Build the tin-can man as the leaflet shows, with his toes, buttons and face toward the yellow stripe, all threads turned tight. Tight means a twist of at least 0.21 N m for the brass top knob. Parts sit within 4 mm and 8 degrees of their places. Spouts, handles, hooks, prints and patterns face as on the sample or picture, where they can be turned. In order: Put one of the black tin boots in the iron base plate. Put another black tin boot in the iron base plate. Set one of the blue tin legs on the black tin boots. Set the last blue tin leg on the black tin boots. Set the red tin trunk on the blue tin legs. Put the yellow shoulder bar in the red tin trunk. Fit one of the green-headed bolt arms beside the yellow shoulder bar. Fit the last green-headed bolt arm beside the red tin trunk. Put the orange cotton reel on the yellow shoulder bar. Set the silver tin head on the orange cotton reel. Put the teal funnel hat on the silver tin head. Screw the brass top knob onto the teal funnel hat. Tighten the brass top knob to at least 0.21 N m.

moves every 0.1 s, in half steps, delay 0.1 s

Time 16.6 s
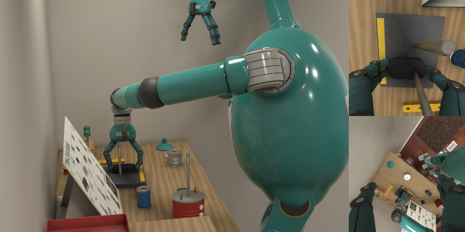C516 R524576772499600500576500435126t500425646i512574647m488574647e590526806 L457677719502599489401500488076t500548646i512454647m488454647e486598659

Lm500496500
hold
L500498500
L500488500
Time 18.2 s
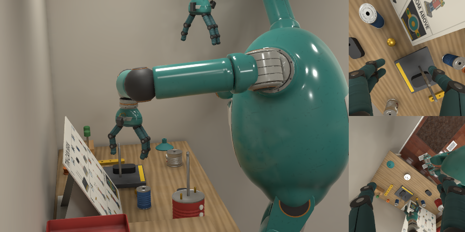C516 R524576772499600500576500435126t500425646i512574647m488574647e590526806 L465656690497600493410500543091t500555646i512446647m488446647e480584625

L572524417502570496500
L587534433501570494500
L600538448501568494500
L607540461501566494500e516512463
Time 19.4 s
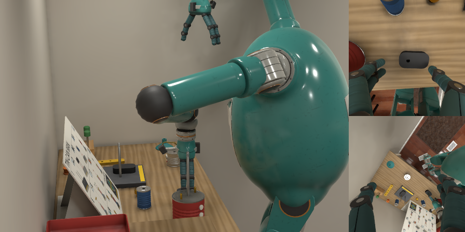C516 R524576772499600500576500435126t500425646i512574647m488574647e590526805 L510672665500600500497500600091t500555646i512446647m488446647e489590597

hold
hold
L494498509
L491498518500498500500
L492506520
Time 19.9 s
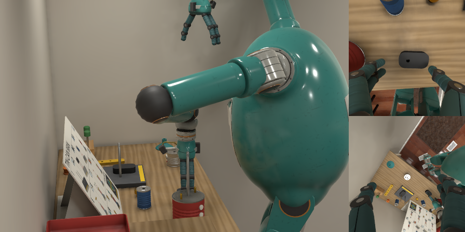C516 R524576772499600500576500435126t500425646i512574647m488574647e590526805 L509672666500600500496500600091t500555646i512446647m488446647e488591598

L494516516499498498500
L497530509
L499538503t500493500i500503500m500503500
L500534500t500486500i500511500m500511500
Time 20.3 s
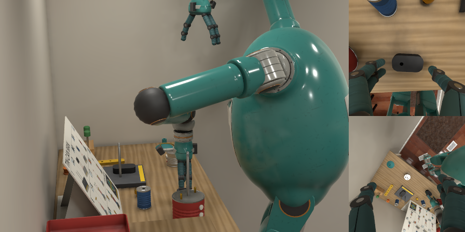C516 R524576772499600500576500435126t500425646i512574647m488574647e590526805 L508676669501600499495501600091t500555646i512446647m488446647e487595601

L500524500
L500512500i500511500m500511500
Lt500507500i500500499m500499500
L500502500t500497500i500507500m500506500
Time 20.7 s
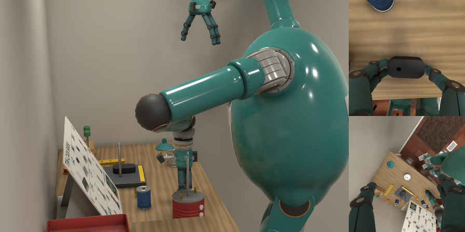C516 R524575772499600500576500435126t500425646i512574647m488574647e590526805 L508680669500600499495501600074t500545646i512454647m488454647e488597601

Lt500485498i500513499m500513499
Lt500476497i500519499m500519498
Li500518498
L500498500t500473495i500523496m500523496
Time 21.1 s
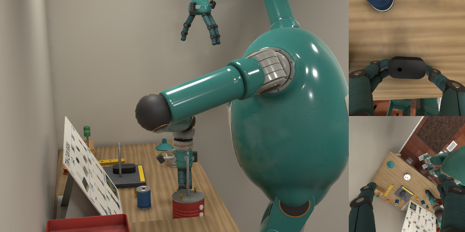C516 R524576772499600500576500435126t500425646i512574647m488574647e590526805 L508681669500600499495501600071t500546646i512457647m488457647e488597601

L500488500
L498478501500502500500
L490466507500510500500i500522497
L480460514500518500500
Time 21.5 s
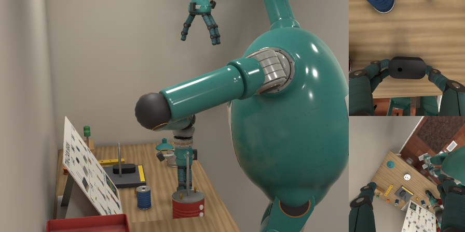C516 R524576772499600500576500435126t500425646i512574647m488574647e590526805 L508678669501600499497501600071t500546646i512458646m488457647e487594601

L465462524500530500500
L449466532500544500500
L436462541500556500500e481454532
L431458547500564500500e483454538
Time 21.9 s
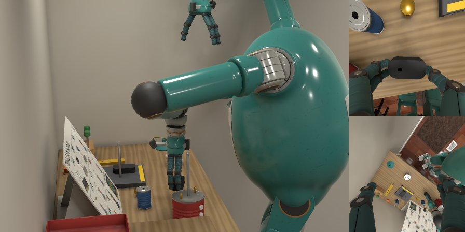C516 R524576772499600500576500435126t500425646i512574647m488574647e590526805 L499669675500600499523501597071t500546646i512458646m488457647e484586606

L426456551500568500500e484460540
L425456549501568502500e487466538
L425456549501568502500
L425454549501568502500
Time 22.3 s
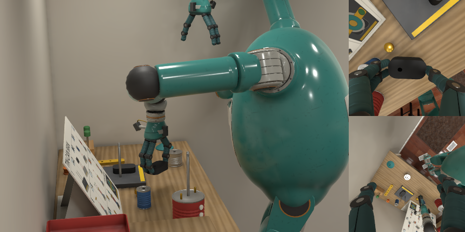C516 R524576772500600500576500435126t500425646i512574647m488574647e590526806 L485661684500600499562500578071t500546646i512458646m488457647e481580613

L427456550500568500500
L428460547498568501500
L438464540499558503500
L449470532501546502500
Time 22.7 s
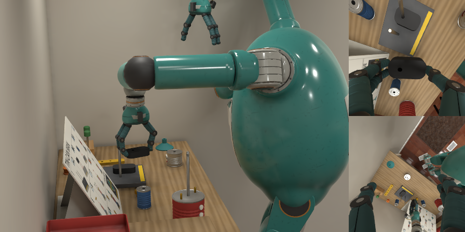C516 R524576772499600500576500435126t500425646i512574647m488574647e590526806 L467651695500600499594500534071t500546646i512458646m488457647e479575625

L464480522500534500500
L479488515500522500500
L490494507501510502500
hold
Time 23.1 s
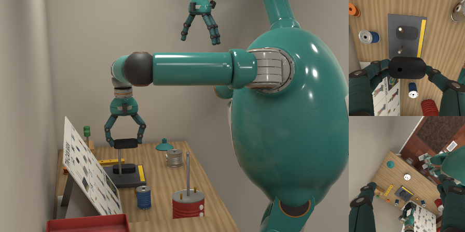C516 R524576772499600500576500435126t500425646i512574647m488574647e590526806 L460647700500600500599500512071t500546646i512458646m488457647e479574629

hold
hold
hold
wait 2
L498502511
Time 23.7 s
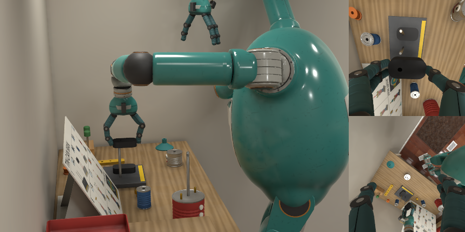C516 R524576772499600500576500435126t500425646i512574647m488574647e590526806 L460647700499600500599500512071t500546646i512458646m488457647e479574629

L495506521
L493510529499502498500
L493512529
L495512518
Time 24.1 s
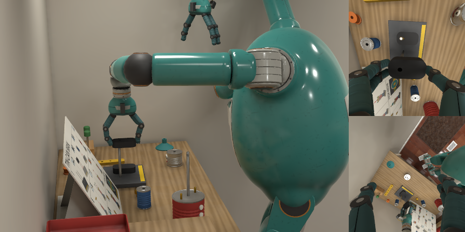C516 R524576772499600500576500435126t500425646i512574647m488574647e590526806 L459649705501600500599499511071t500546646i512458646m488457647e479576635

L499514506503500501500
L500516500
L500514500
hold
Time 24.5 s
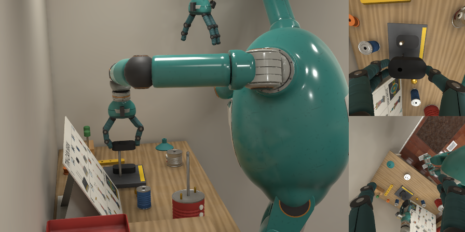C516 R524576772499600500576500435126t500425646i512574647m488574647e590526806 L458652706500600501599500511071t500546646i512458646m488457647e479578635

hold
hold
hold
L500510500
L500522500
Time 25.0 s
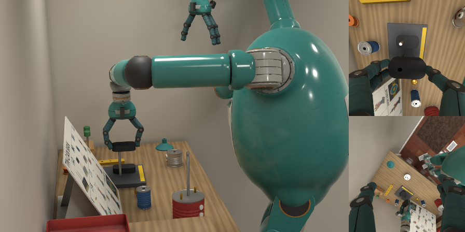C516 R524576772499600500576500435126t500425646i512574647m488574647e590526806 L459652706500600501599500511071t500546646i512458646m488457647e479578635

L500538500
L499546498
L499552498
L500552500
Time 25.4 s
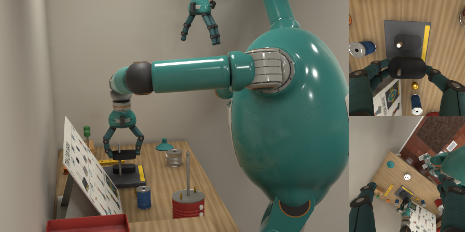C516 R524576772499600500576500435126t500425646i512574647m488574647e590526806 L458662706501600501599499511071t500546646i512458646m488457647e479584636

L500552500
L499550498
L500544500
L502536499
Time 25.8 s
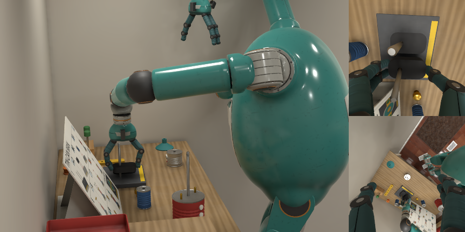C516 R524576772499600500576500435126t500425646i512574647m488574647e590526806 L458672706501600501599499511071t500546645i512458646m488458647e480589638

L500526500
L500518500
hold
hold
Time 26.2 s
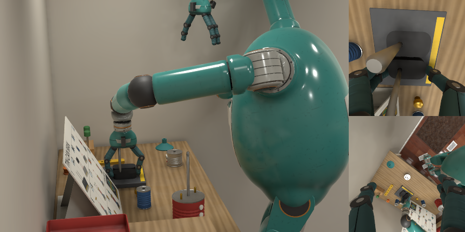C516 R524576772499600500576500435126t500425646i512574647m488574647e590526806 L459677706500600501599500511071t500546645i512458646m488458646e480592639

L500504500
hold
Lt500479497i500517498m500516498
L500502500t500493500i500506500m500505500
L500500500t500501500i500499500m500499500
Lt500502500i500498500m500498500
Lt500503500i500497500m500497500
Lt500503500i500496500m500496500
Lt500504500i500494500m500494500
Lt500502500m500496500
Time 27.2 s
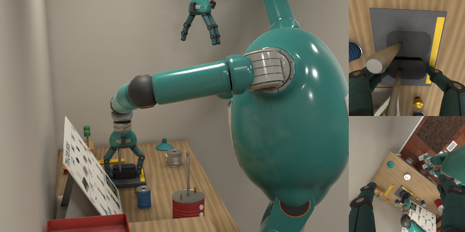C516 R524576772499600500576500435126t500425646i512574647m488574647e590526806 L458677706500600501599500511079t500550645i512454646m488454647e480592639

Li500497500
L500498500
L502488499
L500476500
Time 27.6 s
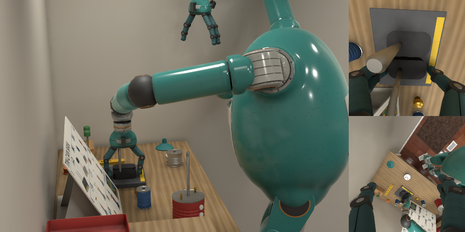C516 R524576772499600500576500435126t500425646i512574647m488574647e590526806 L459676706500600501599499511084t500551645i512450646m488451647e480592638

L497458499
L493446500500496500500t500494500i500504500m500504500
L479440502503488501500t500486500i500512500m500512500
L465444502506482501500t500487500i500512500m500512500
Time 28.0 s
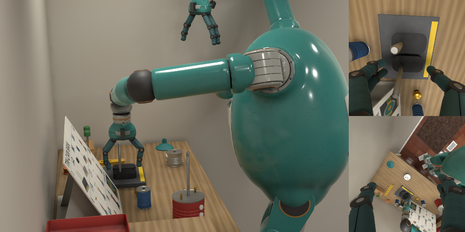C516 R524575772499600500576500435126t500425646i512574647m488574647e590526806 L457667706500600501599500513080t500549645i512452646m488452647e479586637

L449444503508474502500i500505500m500505500
L439450503509468503500i500505500m500504500
L436462505511466505500t500496500i500504500m500504500
L437482504511468505500t500499500i500503500m500503500
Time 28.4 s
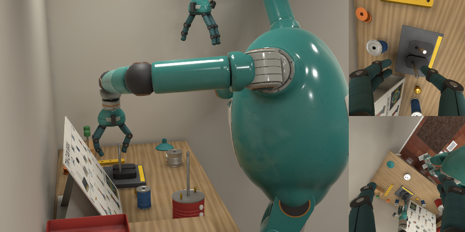C516 R524576772499600500576500435126t500425646i512574647m488574647e590526806 L446655707497600507594500533060t500538645i512461647m488461647e479582636

L436504505511468505500t500495500i500503500m500504500
L436524505509468506500t500501500i500501500m500501500
L439536503509470506500m500499500
L446540503508474504500m500499500
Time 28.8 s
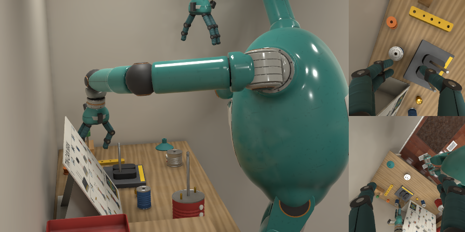C516 R524576772499600500576500435126t500425646i512574647m488574647e590526806 L432657708491599513583500555054t500536645i512464647m488465647e480586641

L460532501505480504500
L475520503503488505500
L488508501502494503500
hold
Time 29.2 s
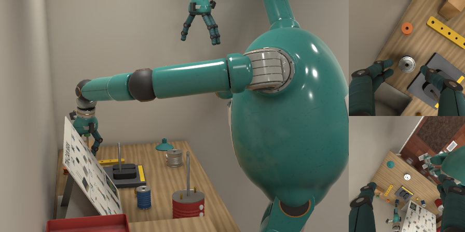C516 R524576772499600500576500435126t500425646i512574647m488574647e590526806 L424663709487598515576500565056t500537645i512464647m488464647e481589645

hold
hold
hold
L503512501
L506526501
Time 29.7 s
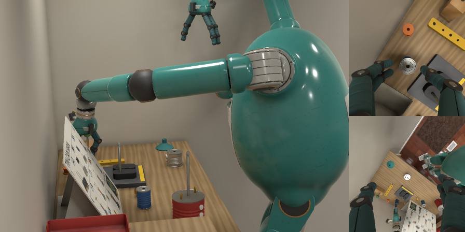C516 R524576772499600500576500435126t500425646i512574647m488574647e590526806 L424663709487598516575500566056t500537645i512464647m488464647e481589645

L507540500
L504544499t500496500i500504500m500504500
L500536500499500503500t500488500i500512500m500512500
L500526500t500488500i500512500m500512500
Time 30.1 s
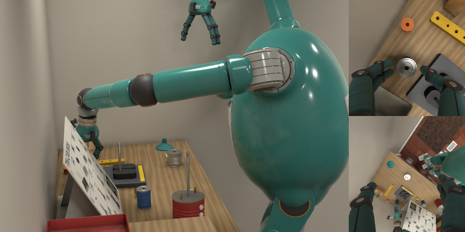C516 R524576772499600500576500435126t500425646i512574647m488574647e590526806 L425672709487598515575500566053t500536645i512465647m488465647e482594646

L500512500500500500500t500488500i500512500m500512500
L500504500t500497499i500502499m500502499
Lt500489496i500508497m500508497
Lt500479492i500515495m500515495
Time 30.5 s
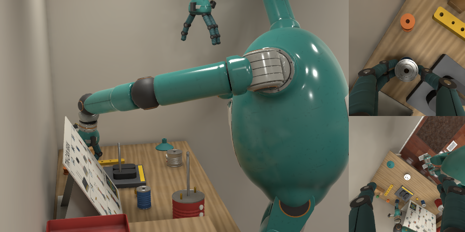C516 R524576772499600500576500435126t500425646i512574647m488574647e590526806 L425674709486598515575500566037t500528646i512474647m488473647e482595647

Lt500476490i500518494m500518494
Lt500477491
L500498500t500476491i500519494m500519494
L500488500
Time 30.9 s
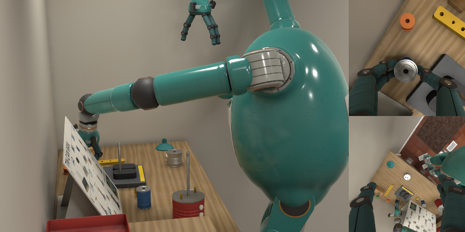C516 R524576772499600500576500435126t500425646i512574647m488574647e590526806 L425674709486598515575500566034t500525644i512474646m488474646e482595647

L500476500
L506458501500502500500
L516442501500504500500
L528422502500506500500
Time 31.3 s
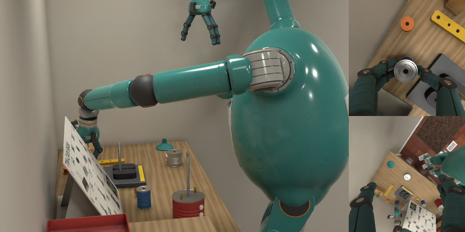C516 R524576772499600500576500435126t500425646i512574647m488574647e590526806 L426668709486598515576500565034t500525645i512474646m488474646e480590643

L538410503502510499500
L544410504502510499500
L548420503499510498500e497444471
L554436504499510498500
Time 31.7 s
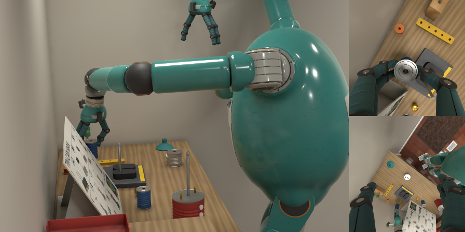C516 R524576772499600500576500435126t500425646i512574647m488574647e590526806 L433651709487598517580500561034t500525645i512474646m488474646e479581636

L558452506499510498500
L562472506499508498500
L557486505500508500500
L544496504
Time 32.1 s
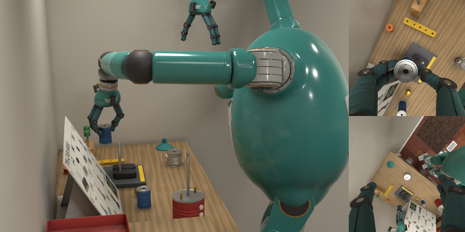C516 R524576772500600500576500435126t500425646i512574647m488574647e590526805 L447640710488598517584501554034t500525645i512474646m488474646e479573630

L528498502502504499500
L516500501
L506500501499500498500
L500500500
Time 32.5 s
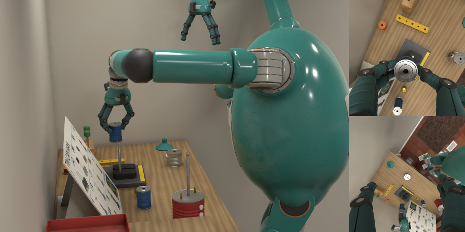C516 R524576772499600500576500435126t500425646i512574647m488574647e590526806 L453639711489598518585500552034t500525645i512474646m488474646e479572629

hold
hold
hold
hold
L502504513
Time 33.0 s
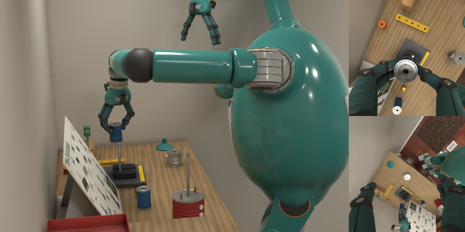C516 R524576772499600500576500435126t500425646i512574647m488574647e590526805 L453639711489598517585500552034t500525645i512474646m488474646e479572629

L504508524
L507510532499500503500
L508512533
L505514521
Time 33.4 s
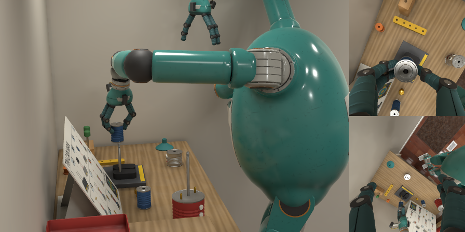C516 R524576772499600500576500435126t500425646i512574647m488574647e590526805 L454642717488598517585501552034t500525645i512474646m488474646e479573635

L500516507
L500516500
L500514500
L501508502
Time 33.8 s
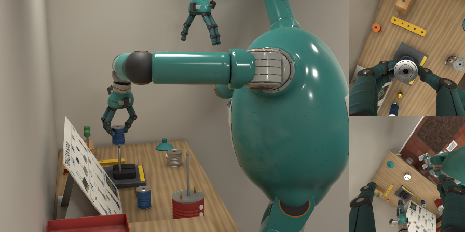C516 R524576772499600500576500435126t500425646i512574647m488574647e590526805 L454645718488598517585501552034t500525645i512474646m488474646e479575636

hold
L500500500
hold
L500502500
L500510500
L500522500
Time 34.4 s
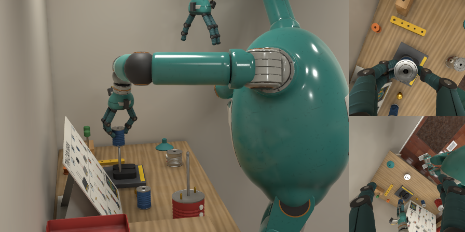C516 R524576772499600500576500435126t500425646i512574647m488574647e590526806 L454646718488598517585501552034t500525645i512474646m488474646e479576636

L500538500
L500548500
L500552500
L500552500
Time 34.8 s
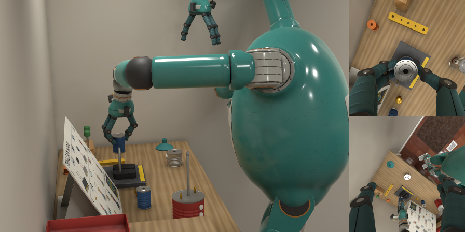C516 R524576772499600500576500435126t500425646i512574647m488574647e590526806 L454653718488598517585501552034t500525645i512474646m488474646e479580637

L500546500
L500538500
L500526500
L500518500
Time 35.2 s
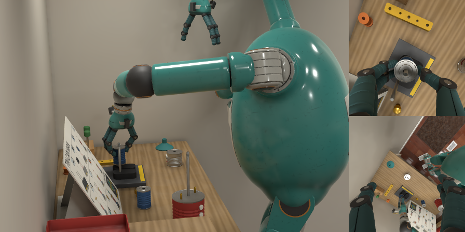C516 R524576772499600500576500435126t500425646i512574647m488574647e590526805 L454663718488598517585501553034t500525645i512474646m488474646e479585638

L500510500
hold
hold
L500502500t500483494i500515496m500515496
Lt500494499i500505499m500505499
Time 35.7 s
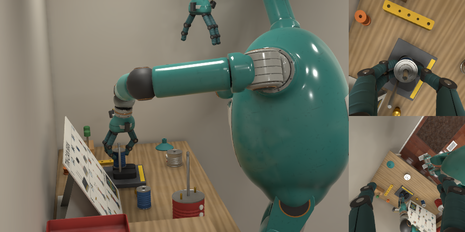C516 R524576772500600500576500435126t500425646i512574647m488574647e590526805 L454665718488598517585501552035t500526645i512474646m488473646e480587639

Lt500501500i500499500m500499500
Lt500502500i500498500m500498500
Lt500503500i500497500m500497500
Lt500504500i500496500m500496500
Lt500507500i500494500m500494500
Lm500496500
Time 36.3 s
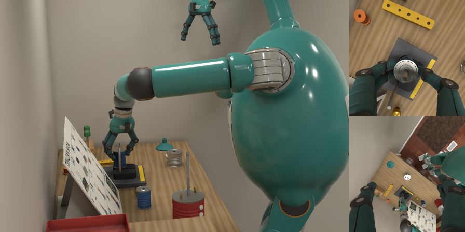C516 R524576772499600500576500435126t500425646i512574647m488574647e590526806 L454665718488598517585501552041t500529645i512471646m488470646e480587639

Li500497500
L500496500
L500486500t500501501
L500472500
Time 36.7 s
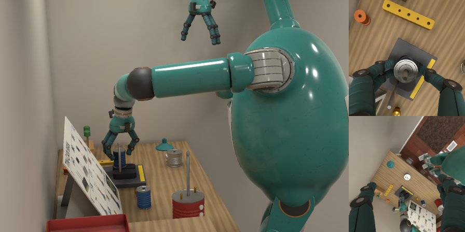C516 R524576772499600500576500435126t500425646i512574647m488574647e590526806 L454665718488598517585501552051t500535645i512466646m488467646e480587639

L502458496
L505450489t500502500i500497500m500497500
L509456474497502499500
L514466457496502498500
